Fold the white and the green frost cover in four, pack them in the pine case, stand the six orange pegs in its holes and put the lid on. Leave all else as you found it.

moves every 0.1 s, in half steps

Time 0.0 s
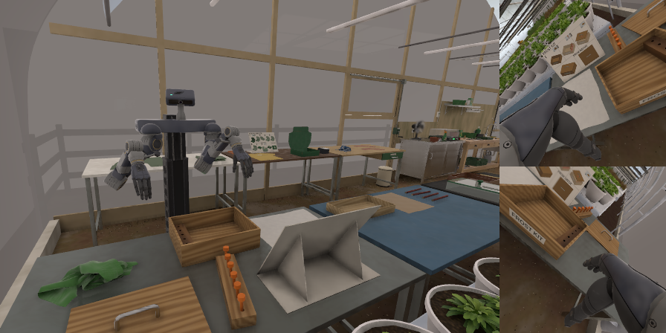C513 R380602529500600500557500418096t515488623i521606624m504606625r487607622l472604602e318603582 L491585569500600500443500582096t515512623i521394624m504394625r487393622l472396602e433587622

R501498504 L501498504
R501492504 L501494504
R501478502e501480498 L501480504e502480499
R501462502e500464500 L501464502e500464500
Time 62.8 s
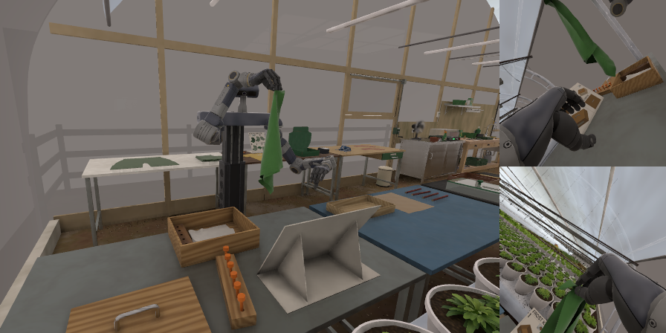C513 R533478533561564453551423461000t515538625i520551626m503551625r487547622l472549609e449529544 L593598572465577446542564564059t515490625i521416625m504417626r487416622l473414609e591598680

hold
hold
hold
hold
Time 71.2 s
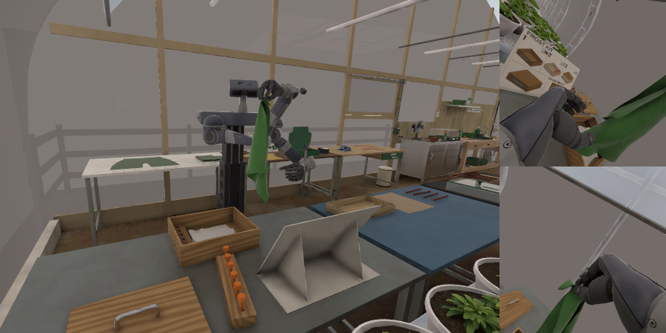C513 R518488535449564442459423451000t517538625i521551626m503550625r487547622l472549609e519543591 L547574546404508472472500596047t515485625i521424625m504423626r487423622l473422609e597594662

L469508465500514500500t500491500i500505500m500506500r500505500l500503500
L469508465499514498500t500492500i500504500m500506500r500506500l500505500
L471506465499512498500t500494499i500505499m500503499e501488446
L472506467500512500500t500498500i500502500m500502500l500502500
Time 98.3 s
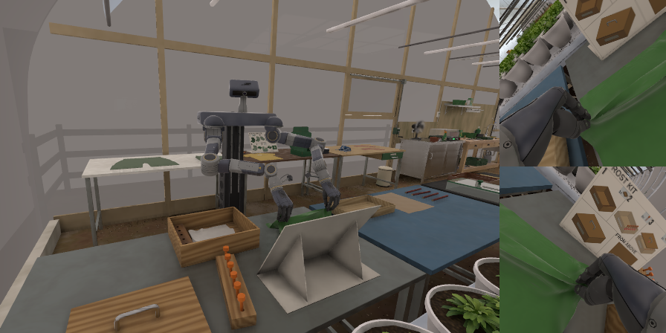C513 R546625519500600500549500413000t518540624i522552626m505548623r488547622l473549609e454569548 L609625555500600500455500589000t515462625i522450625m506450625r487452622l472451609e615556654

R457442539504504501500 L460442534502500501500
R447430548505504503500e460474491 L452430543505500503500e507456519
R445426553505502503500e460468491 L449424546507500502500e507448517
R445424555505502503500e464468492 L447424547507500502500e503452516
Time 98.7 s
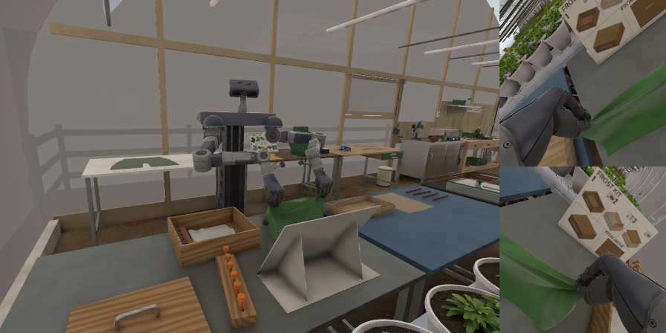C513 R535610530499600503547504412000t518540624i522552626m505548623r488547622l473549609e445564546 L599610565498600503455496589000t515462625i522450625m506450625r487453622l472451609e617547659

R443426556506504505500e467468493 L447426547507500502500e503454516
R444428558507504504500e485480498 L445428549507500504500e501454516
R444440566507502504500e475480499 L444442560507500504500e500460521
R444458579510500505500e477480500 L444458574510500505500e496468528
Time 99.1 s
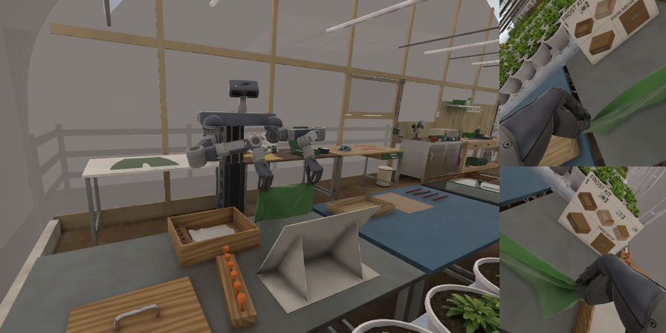C513 R523596544496600508545509411000t518540624i522552626m505548623r488547622l473549609e438559545 L587596577496600508455491589000t515462625i522450625m506450625r487453622l472451609e618538664

R446480588512500507500e486492502 L447478584512500505500e498478538
R450496594512500507500e492506502 L449498592512502507500e498488542
R452504595512500507500e496492499 L452504593512500507500e497492547
R454510594512500507500e494462493 L452510593512500507500e494496545
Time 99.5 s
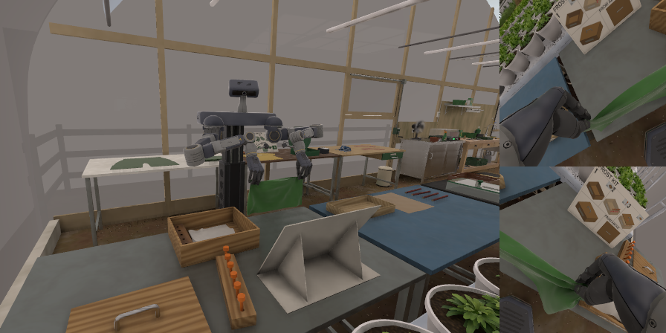C513 R512595564492598516544518412000t518540624i522553626m505548623r488547622l473549609e435558546 L576595597492598517456481588000t515462625i522450625m506450625r487453622l472451609e617534673

R457524587512500507500e496464493 L456524586512500507500e495506541
R461542576512500505500e500496500 L461542576510500505500e497516532
R474564553507500504500e499528504 L473564551507500504500
R487580527e494538508 L486578525
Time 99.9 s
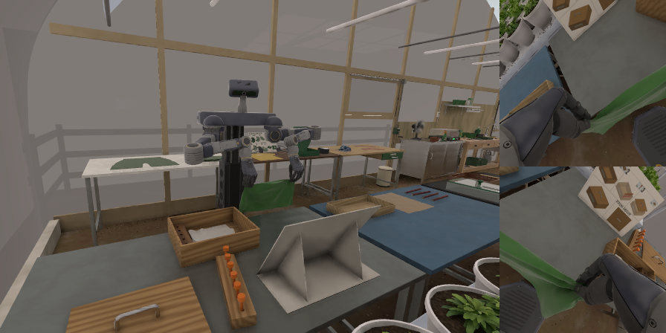C513 R505606578488597522544525413000t518541624i522553626m505548623r488547622l473549609e435556545 L569606611488597523456474586000t515462625i522450625m506450625r487453622l472451609e616538681

R499584502e488536510 L498584501
R508578483e485536513 L508578483499500498500
R521556458498500499500e484532511 L519556459497500497500
R532532437495500497500e491514505 L530532437495500497500
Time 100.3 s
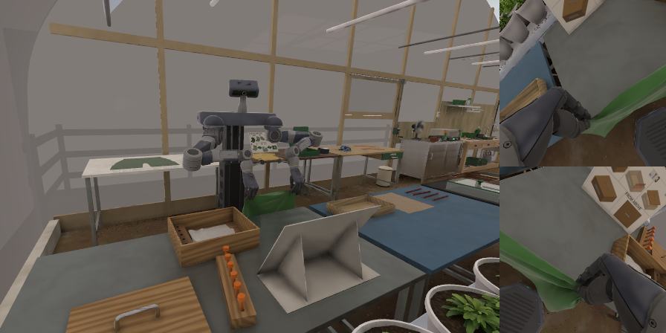C513 R508621572489597521544524413000t518541624i522553626m505548623r488547622l473549609e432564548 L572621605489597522456476586000t515462625i522450625m506450625r487453622l472451609e616548677

R535514425494500495500e498498501 L537514425493500498500
R538506422494500495500e503492497 L538506422493500498500
R538504422495500497500e511492495 L538504422494500495500
R539508424493500498500e515494494 L538508422494500495500
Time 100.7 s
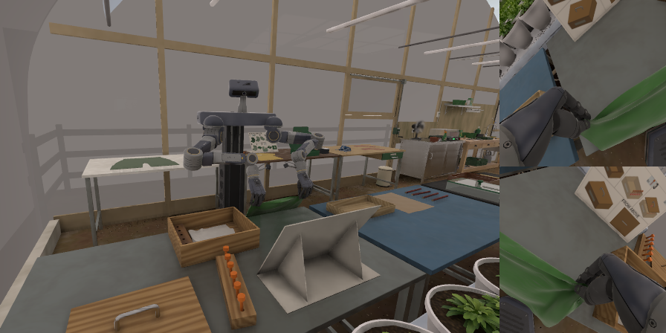C513 R517623554491598518544520413000t518540624i522553626m505548623r488547622l473549609e433563547 L581623587491598518456480587000t515462625i522450625m506450625r487453622l472451609e617550667

R537516425e515500496 L537516425495500497500
R535524427495500497500e520506498 L535524427496500499500
R534536432e525512499 L534534432
R533544434e529514500 L533542434498500499500
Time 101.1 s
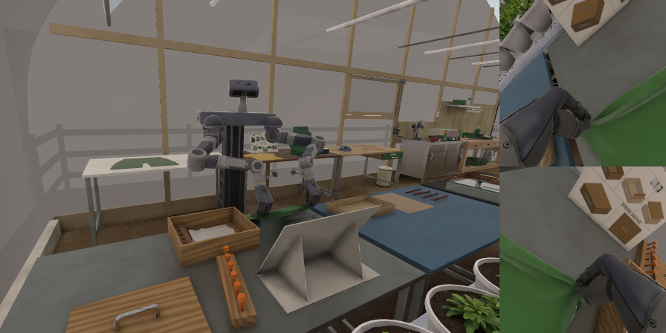C513 R525630538492598516544518412000t518540624i522553626m505548623r488547622l473549609e438564547 L589630571492598516456482588000t515462625i522450625m506450625r487453622l472451609e616553656

R530544437e532514501 L532544437
R528542440e536516502 L530540439
R529536442e538514502 L529534442
R528530446e540510501 L528528444
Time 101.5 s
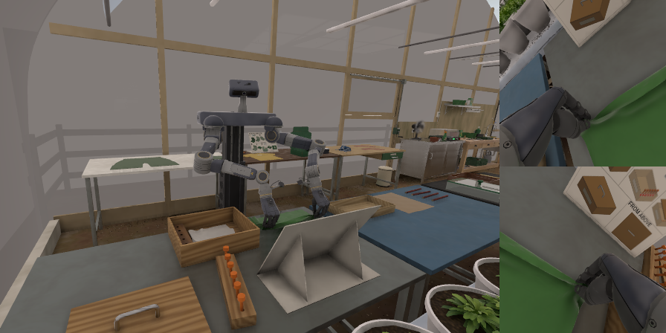C513 R532639524492598516544518412000t518540624i522553626m505548623r488547622l473549609e446567547 L596639557492598516456482588000t515462625i522450625m506450625r487453622l472451609e613558645

R524522454e536506502 L524522452
R518516461 L518516461
R508508479 L508506479
L501500496
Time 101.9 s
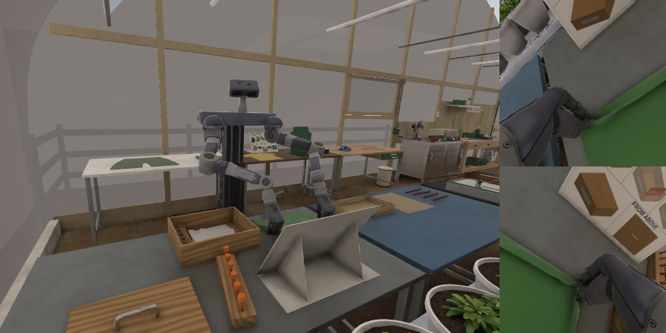C513 R536642517492598515544517412000t518540624i522553626m505548623r488547622l473549609e452568547 L600642550492598516456482588000t514462625i522450625m506450625r487453622l472451609e610561638

L499498502
hold
hold
R498498501t501527487i497480491m500497498r499502500l499501500 Lt504468485i497517492m499506496r500499500l500498500
R498496501t499509496i499498499m499510502r499508501l497508502 L498496501t502487494i499497500m498493500r500492501l497491502
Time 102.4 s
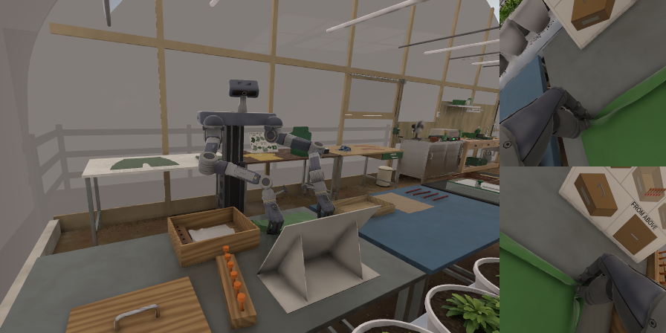C513 R535642517492599515544517412000t518540624i522553626m505548623r488547622l473549609e452568547 L600642550492598516456482588000t514462625i522450625m505450625r487453622l472451609e610561638

Rt497483501i499520502m499525503r499526502l498527502 L499494502t501514500i500479501m499479501r499476501l498473502
R499492502t497470501i499530500m500529502r499530501l501529501 L499492502t501529501i500470500m500469501r500469500l501467500
R499478502t498467501i499525499m500520500r500522499l502522499 L499478502t500533501i499473499m500475500l503475498
R501460502t499482500i499514497m500514499r502509498 L497460503500502500500t500519499r501490499
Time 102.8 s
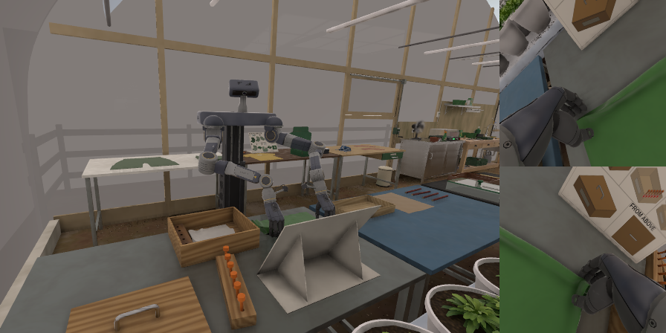C513 R535641517492599515544517412038t516521625i521575628m504574626r486574623l471576611e451567547 L600641550492598516456482588039t515479625i521426627m504424626r487426623l471422611e611560639

R504446505499492498500r501507499l501507498 L490446507498508501500t500506499i500495499r500493499l501496499
R509440510499480498500i500502499e493470490 L481442512498518501500e511468516
R517456516499462496500m500501500l501504499e491476492 L464456521496536501500e512478526
R524476520498446494500e493492498 L450476529494554502500r500499500e512494534
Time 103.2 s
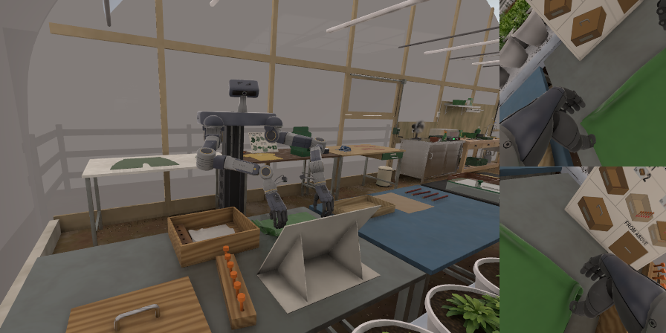C513 R538629519492599513558516420059t515510624i521583625m504584625r487583622l472585609e449561545 L596629552494599515470484594059t515490624i521417625m504416625r487416622l473415610e613554643

R527488521498440492500e494504502 L443490533492560502500e510502535
R527492521498440492500e499508502 L443494533492562502500
R526494524498440492500e505512503 L441494534493562504500
R528496523498438492500e512516505 L441494534493562504500
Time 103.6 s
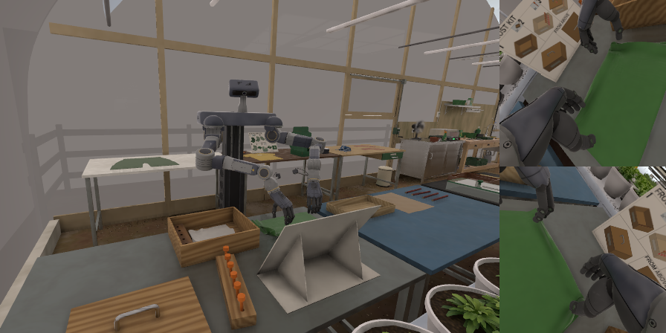C513 R544627524492599508588511454058t515510624i521583625m504583625r487584622l473586609e448563546 L584627559499599511516489598059t515490624i521417625m504416625r487416622l473415610e615555651

R528496523498438492500e518516505 L443494533492562502500
R526494524498438492500 L443494535492562502500
R526494524498438492500 L443494535494562502500
R525494522498438492500 L443494535494562502500
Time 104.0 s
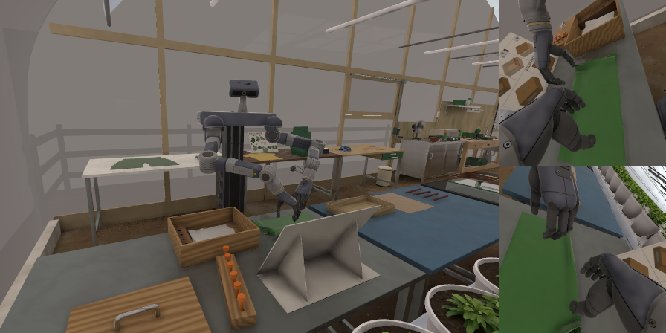C513 R550626527495600504600506493058t515510624i521583625m504583625r487584622l473586609e453566547 L573626565500600506554495584059t515490624i521417625m504416625r487416622l473415610e615560655

R525494522498438492500 L445494533492560502500
R523494521496444493500 L451496531494554502500e493518490
R518496518496456495500 L461496524496544501500e496508485
R512496511499470496500 L471496517496530501500e496506487
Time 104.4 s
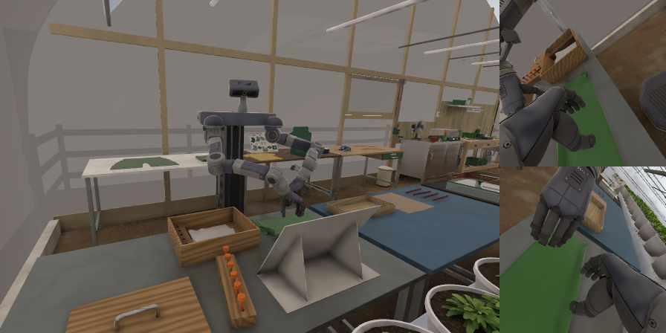C513 R556625532499600500592501538058t515510624i521583625m504583625r487584622l473586609e463568549 L561625572501600501586499551059t515490624i521417625m504416625r487416622l473415610e614564653

R504498505499484498500 L484498509498516501500e498504492
R499498502
hold
hold
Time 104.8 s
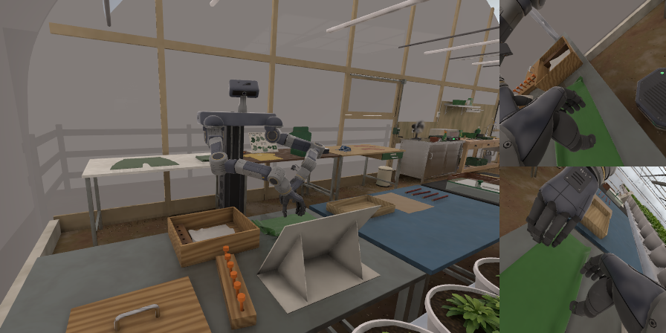C513 R557625533500600500589500545058t515510624i521583625m504583625r487584622l473586609e465568549 L559625573500600500589500545059t515490624i521417625m504416625r487416622l473415610e613564653

R509516504 L488516489
R520534505 L478534473
R529550506 L470548461501500502500
R533556507 L466556456
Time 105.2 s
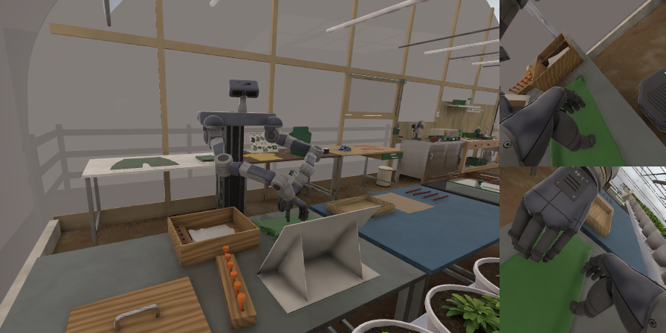C513 R561632533500600500589500545058t515510624i521583625m504583625r487584622l473586609e471570552 L555632568500600500589500545059t515490624i521417625m504416625r487416622l473415610e610568646

R525556507 L472554467e475526457
R512550507 L483548484e482520474
R504540505 L492540494
R499532502 L496532499
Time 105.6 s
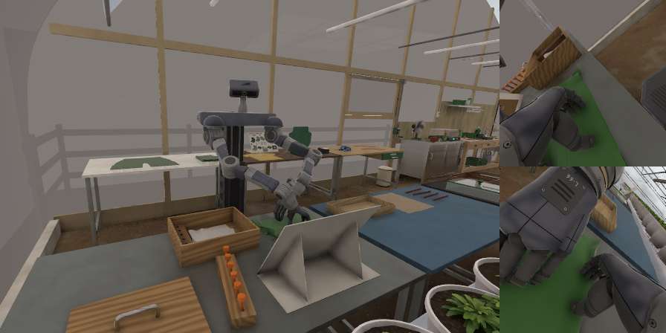C513 R566644534500600500589500545058t515510624i521583625m504583625r487584622l473586609e479574557 L551644563500600500589500545059t515490624i521417625m504416625r487416622l473415610e606573640

R498518501 L499518502
Rt500502500
hold
Rm500501501 Lt501499500m500501500
Rt500505500i500495500m500497501r500496500l500496500 Lt501495500i500504500m500504500r500504500l500503500
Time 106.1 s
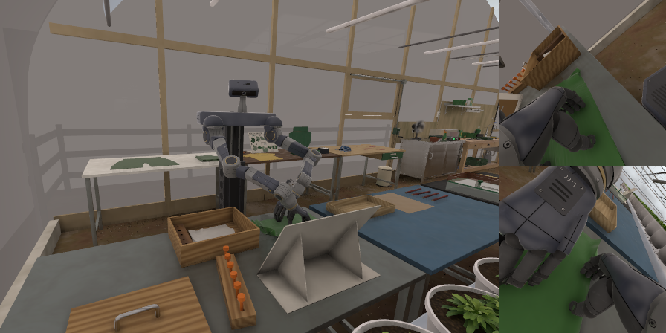C513 R566644534500600500589500545059t515509624i521583625m504583625r487584622l473586609e481574558 L551644563499600500589501545059t514490624i521417625m504416625r487416622l473415610e605575640

R494508502t500506500m500496500r500495500l500495500 L501506502t501494500i500505500m500505500r500505500l500504500
R494506502i500495500m500495500r500495500 Li500505500r500505500
Rt500505500i500495500m500496500r500495500l500496500 L501504502t501495500i500505500m500505500r500505500l500503500
Rt500505500m500496500r500494500l500496500 Lt500495500i500505500m500504500r500505500l500503500
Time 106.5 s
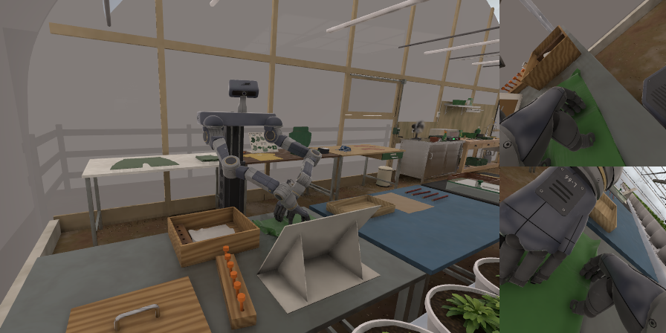C513 R566644534500600500589500545051t515512624i521578625m504578625r487578622l473580609e480574558 L551644563499600500589501545050t515487624i521421625m504421625r487422622l473419610e606575640

Rt500505500i500496500m500496500r500494500l500496500 Lt500495500i500505500m500504500r500505500l500503500
Rt500505500i500496500m500496500r500494500l500496500 Li500504500m500504500r500505500l500503500
Rt500505500i500496500m500496500r500494500l500496500 Lt500496500i500504500m500504500r500505500l500503500
Rt500505500i500496500m500496500r500494500l500496500 Lt500496500i500504500m500504500r500505500l500503500
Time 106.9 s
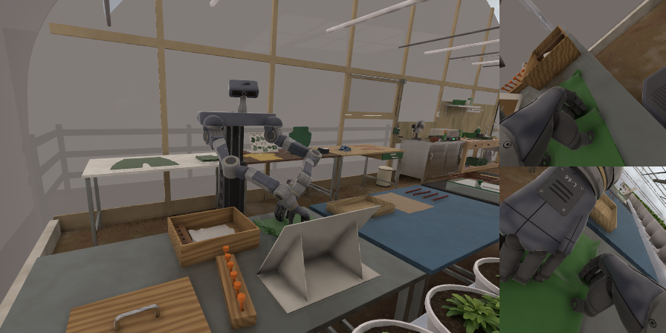C513 R566644534500600500589500545043t515515624i521573625m504573625r487570622l472575609e480574557 L551644563499600500589501545042t515483624i521426625m504427625r487428622l472423610e606575640

Rt500505500i500496500r500494500l500495500 Lt500496500i500504500m500504500r500505500l500504500
Rt500505500i500496500m500496500r500494500l500495500 Lt500496500i500504500m500504500r500505500
Rt500505500i500496500r500494500l500495500 Lt500496500i500504500m500504500r500505500l500504500
Rt500505500i500496500m500496501r500494500l500495500 Lt500496500i500504500m500504500r500505500l500504500
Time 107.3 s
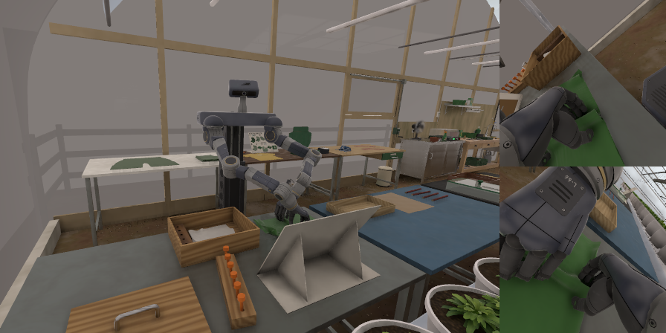C513 R566644534500600500589500545035t514519624i521569625m504568625r487562622l472569609e480574557 L551644563499600500589501545033t514479624i521431625m504431625r487435622l472427610e606575640

Rt501506500i500496500m500497501r500494500l500495500 Lt501496500i500504500m500504500r500506500l500504500
Ri500496500m500496500r500494500l500495500 Lt501496500i500504500m500504500r500506500l500505500
R496506501t501506500i500496500m500495500r500494499l500495500 Lt500496500i500504500m500504500r500506500l500505500
Rt500506500i500496500r500494499l500494500 Lt500496500i500504500m500504500r500506500l500506500
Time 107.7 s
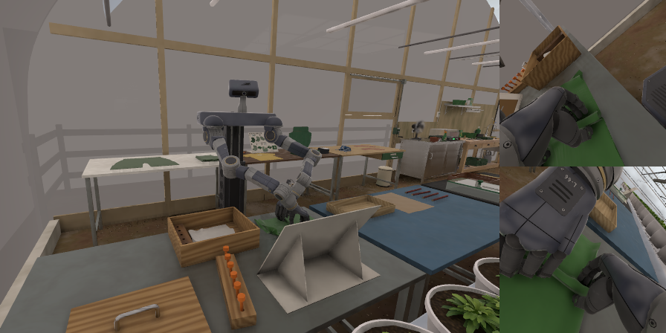C513 R566644534500600500589500545027t515522624i521564625m504564625r487556622l472563609e480574557 L551644563499600500589501545026t515476624i521435625m504436625r487441622l472432610e606575640

Ri500496500m500496500r500494500l500494500 Lt500496500i500504500m500504500r500506500l500506500
R497506503t500506500i500496500m500496500r500495500l500494500 Lt500496500i500504500m500504500r500506500l500506500
Rt500506500i500496500m500496500r500496500l500494500 Lt500496500i500504500m500505500r500506500l500506500
Rt500507500i500496500m500495500l501494500 Lt500495500i500504500m500505500r500506500l500506500
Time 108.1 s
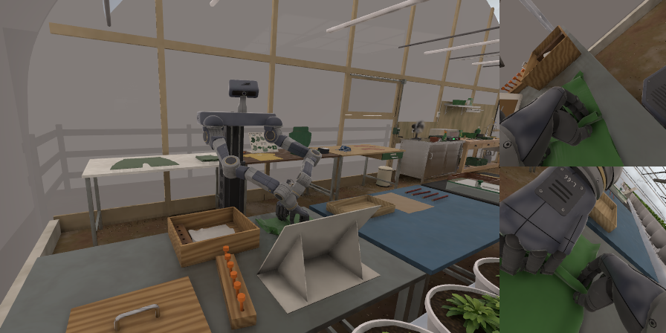C513 R566644534500600500589500545016t515528625i521559625m504558625r487548622l472555609e480574557 L551644563500600500589501545017t515472624i521440625m504441625r487449622l472441610e606575640

Rt500507500i500495500m500495500l501494500 Lt500495500i500504500m500505500l501506500
Ri500495500m500495500 Lt500494500i500505500m500505500l501506499
Rt501502499i500494500m500495500 L501506502t501493500i500505500m500505500l500506499
R496504501i500494499m500495500 L501504502t501493500i500505500m500505500
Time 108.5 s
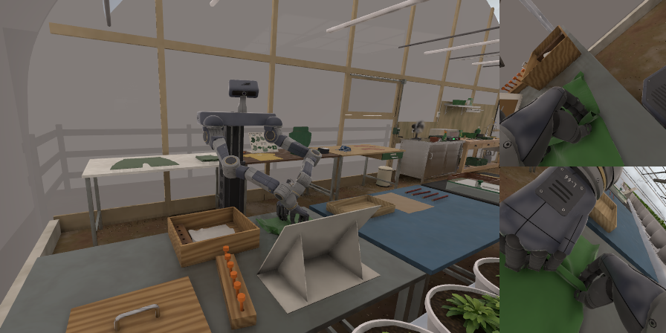C513 R566644534500600500589500545008t514531625i521555626m504553625r487547622l473549610e480574557 L551644563500600500589500545009t514469625i521444626m504447626r487453622l472449609e606574640

R496492501i500493499m500495500e498490494 L501492502t501498500i500506500m500506500
R496476501t500501500i500494499m500495500 L501476502i500506499m500502499
R496458501t500503500i500497500m500499500 L499458502t500499499i500507498
R495450504t501516496i499494497m500497498 L497452503t501482495i499507497m501505497
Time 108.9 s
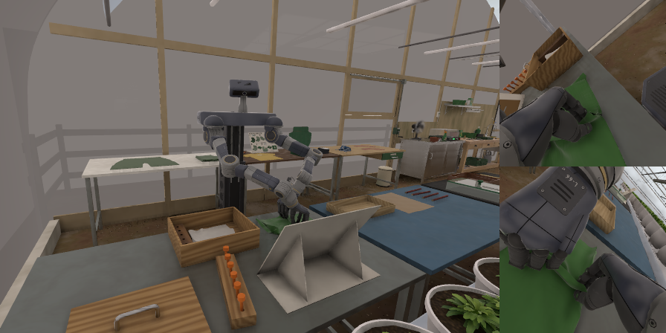C513 R566639534500600500589500545003t515531625i521549625m504548626r487547622l473549609e478572555 L552639563500600500589500545004t515469625i521450625m504449626r487453622l472451609e607572641

R497454503t503528490i499488494m501494496 L497456503500498500500t503470490i499511495m501508497e510476497
R497466503t504534485i498484492m501491495 L499468502t504463484i498516492m501511495e507478496
R498482501t504534485 L499484502
Rm500492496 L498494501
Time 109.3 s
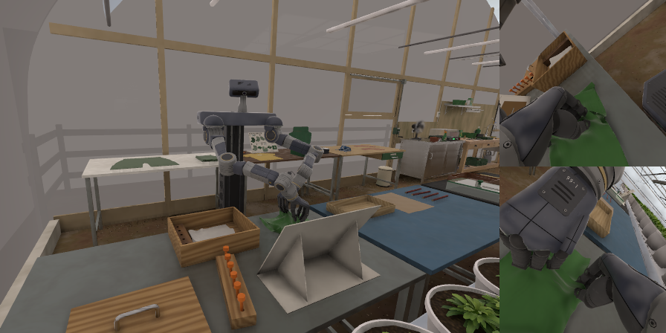C513 R566632534500600500589500545000t516535624i522549625m505546624r487547622l473549609e476569553 L551632563500600500589500546000t516461624i522448626m502449626r487453622l472451609e609568641

Rt503533485i496482491 Li497519491
R496498501
L499500502t503469485i497520491m504512494
hold
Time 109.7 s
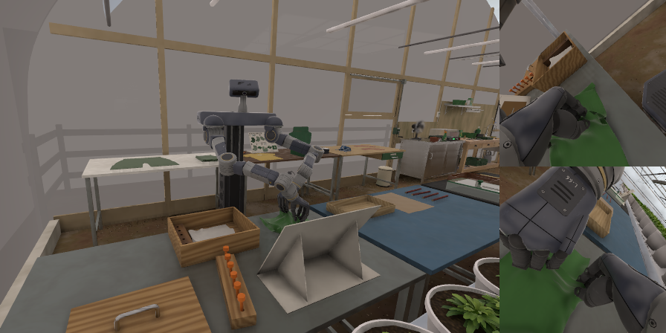C513 R566632534500600500589500545000t516536624i522549625m505547625r487547622l473549609e475569553 L551632563499600500589500546000t516460624i521447626m504449627r487453622l472451609e609568640

hold
Rt503533484
R499494504 L498494507
R499482519 L498482521
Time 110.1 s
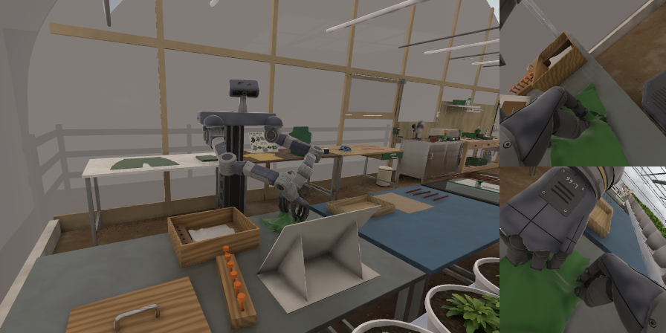C513 R566632535500600500589500545000t517536624i523549625m505547625r487547622l473549609e475569553 L551632563499600500589500546000t517461624i523448626m508449627r487452623l472451609e609568641

R497466534 L498466536
R495450549 L498450551
R495440562 L497442561e523466545
R496438566e479474483 L496438566
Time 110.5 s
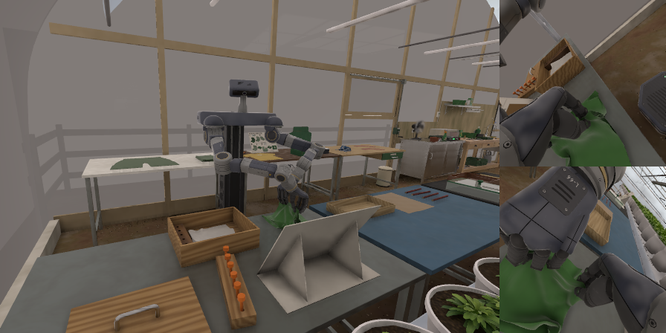C513 R566622545500600500589500545000t517536624i523549625m505547625r487547622l473549609e469567550 L552622573500600500589500546000t516461624i523448626m508449627r487452623l472451609e613563649

R498438565 L498438565
R498436565 L500438565500502500500
R496436566 L498438565
R495436564 L497438563
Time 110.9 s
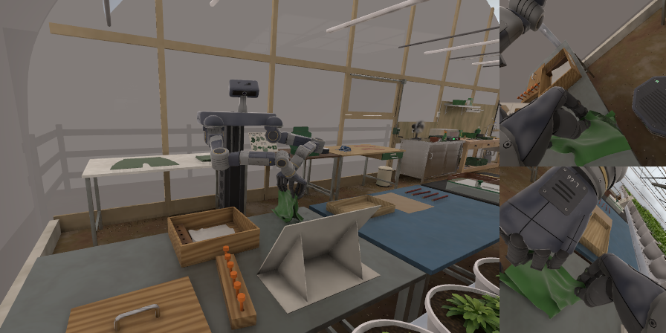C513 R566609559500600500589500545000t517536624i523549625m505547625r487547622l473549609e466561547 L552609587500600499589501545000t516461624i523448626m508449627r487452623l472451609e616556662

R495438564e504464493 L497438563e505464553
R495440564500498500500e507462494 L497440563e503462555
R496444559e512468497 L498446557
R497454547e510478499 L496458545502500499500
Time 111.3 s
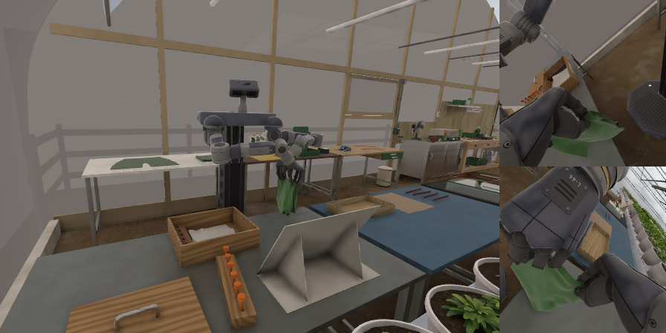C513 R565597571500600500589500545000t517536624i523549625m505547625r487547622l473549609e467554546 L552597599500600499589501545000t516461624i523448626m508449627r487452623l472451609e617549675

R497468532e508482500 L496470530
L498486513
R497496505 L497496503
hold
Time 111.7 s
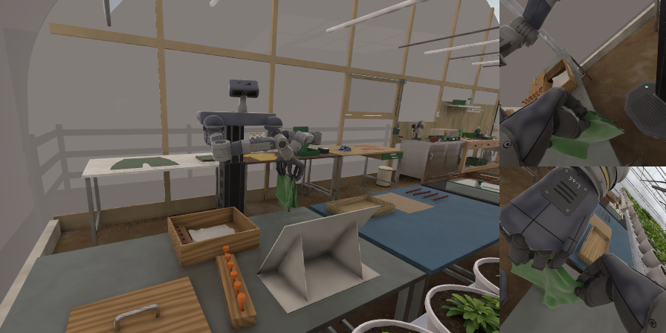C513 R565592576500600500589500545000t517536624i523549625m505547625r487547622l473549609e468551546 L551592604500600500589500545000t517461624i523448626m508449627r487453623l472451609e616547678

hold
hold
hold
hold
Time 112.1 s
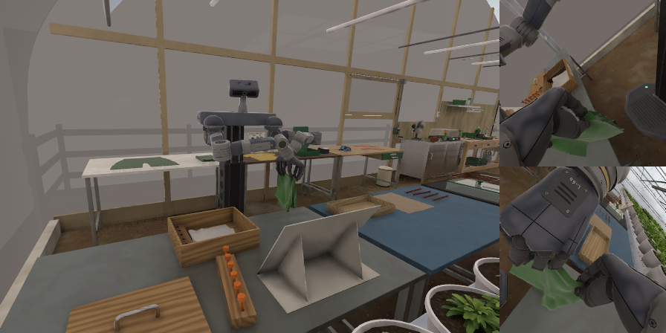C513 R565592576500600500589500545000t516536624i523549625m505547625r487547622l473549609e468551546 L551592604500600500589500545000t517461624i523448626m508449627r487453622l472451609e616547678

hold
hold
hold
hold
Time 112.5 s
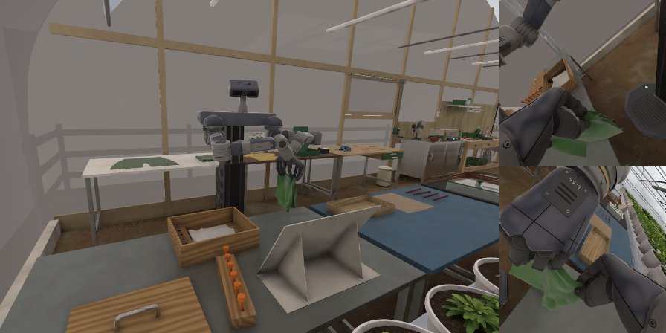C513 R565592576500600500589500546000t516536624i523549625m505547625r487547622l473549609e468551546 L551592604500600500589500545000t517461624i523448626m508449627r487453622l472451609e616547678

hold
hold
hold
hold
